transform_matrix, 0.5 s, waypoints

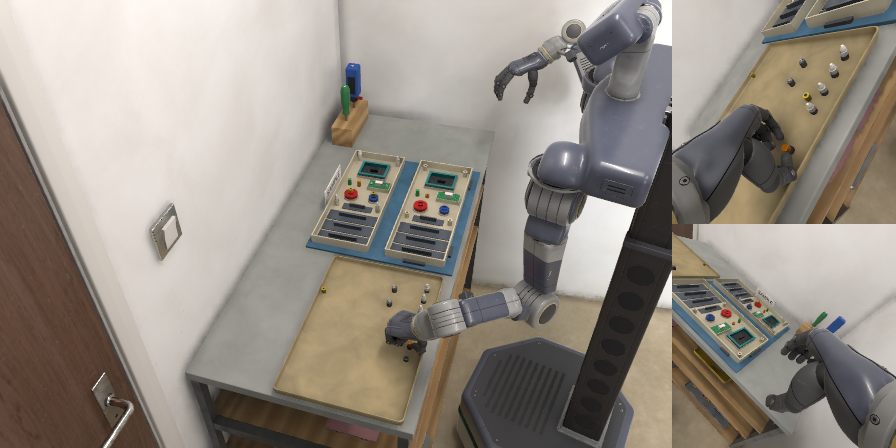R 353 -386 231, 11 22 -97, 84 50 21, 66, tips 14 6 125, 21 87 126, 4 87 125, -12 88 122, -28 89 109. L 297 425 15, 0 0 -100, -95 31 0, 10, tips 17 -29 107, 18 -65 107, 7 -43 74, -10 -40 66, -22 -39 59. Base. Camera -84 1281 1228, 41 -63 -66, -86 -51 -5
right matrix: -0.533 0.839 0.107 0.353 0.835 0.502 0.224 -0.386 0.134 0.209 -0.969 0.231; gripper: 0.066; thumb: 0.014 0.006 0.125; index: 0.021 0.087 0.126; middle: 0.004 0.087 0.125; ring: -0.012 0.088 0.122; little: -0.028 0.089 0.109
left matrix: -0.314 -0.949 0.003 0.297 -0.949 0.314 -0.001 0.425 0.000 -0.003 -1.000 0.015; gripper: 0.010; thumb: 0.017 -0.029 0.107; index: 0.018 -0.065 0.107; middle: 0.007 -0.043 0.074; ring: -0.010 -0.040 0.066; little: -0.022 -0.039 0.059
base: 0.000 0.000 0.000

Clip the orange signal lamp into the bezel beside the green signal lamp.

right thumb: 0.015 0.006 0.125; ring: -0.012 0.089 0.122; little: -0.027 0.090 0.109
left matrix: -0.313 -0.950 0.003 0.297 -0.950 0.313 0.000 0.425 0.000 -0.003 -1.000 0.014; gripper: 0.003; thumb: 0.017 -0.034 0.107; index: 0.018 -0.059 0.108; middle: 0.007 -0.044 0.074; ring: -0.010 -0.040 0.065; little: -0.021 -0.040 0.059
